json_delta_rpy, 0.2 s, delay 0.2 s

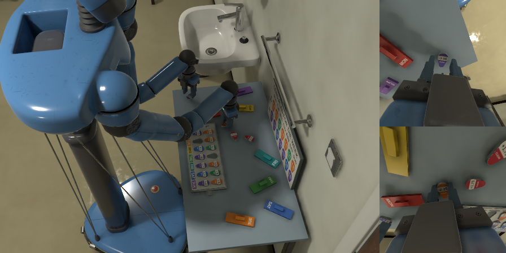R 477 162 17, 0 0 -100, 26 -97 0, 27. L 319 356 36, 0 0 -100, -75 66 0, 40. Base. Camera 243 -975 1440, 3 62 -78, 99 -10 -4

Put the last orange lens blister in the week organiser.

{"right": {"position": {"x": -2.0, "y": -3.5, "z": 14.2}, "rotation": {"roll": 0.0, "pitch": 0.0, "yaw": -0.5}, "grip": 0.24}}
